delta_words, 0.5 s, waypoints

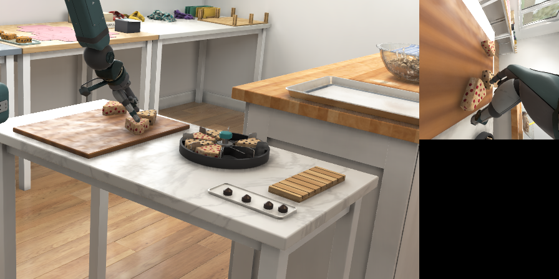R -170 466 1694, 55 83 8, -12 -1 99, 60, tips 15 -5 124, 15 98 125, 6 43 75. Base. Camera 534, 2 30 95, 100 -8 0

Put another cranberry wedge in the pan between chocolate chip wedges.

R right 1 down 13 away 1 tipaway 0 open 1t500500500i500500500m500500501 B500500501
